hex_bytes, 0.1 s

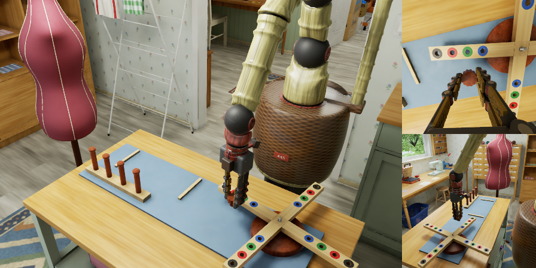R 103 759 829, 0 100 -1, 70 0 -71, 34. Camera 875, 0 54 84, 100 0 0

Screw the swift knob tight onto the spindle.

7F988C7E68067FD70BD9F
